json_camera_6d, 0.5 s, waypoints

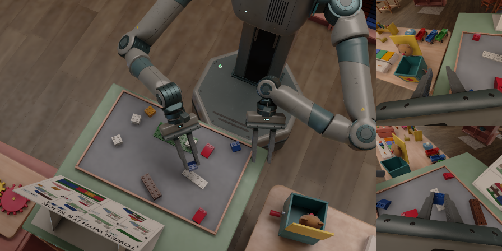R 11 132 1591, 29 90 33, -91 36 -18, 30. L 258 117 1616, -5 95 30, -100 -5 1, 42. Base. Camera 2365, 1 -42 -91
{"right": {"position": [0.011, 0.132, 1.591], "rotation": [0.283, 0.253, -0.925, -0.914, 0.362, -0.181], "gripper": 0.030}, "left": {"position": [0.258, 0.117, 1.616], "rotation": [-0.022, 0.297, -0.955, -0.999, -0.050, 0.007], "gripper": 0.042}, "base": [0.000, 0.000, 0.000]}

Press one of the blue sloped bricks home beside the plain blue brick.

{"right": {"position": [-0.079, 0.018, 1.635], "rotation": [0.550, 0.062, -0.833, -0.599, 0.724, -0.342], "gripper": 0.000}, "left": {"position": [0.178, 0.063, 1.654], "rotation": [0.206, 0.284, -0.936, -0.958, 0.254, -0.134], "gripper": 0.042}, "base": [0.000, 0.000, 0.000]}
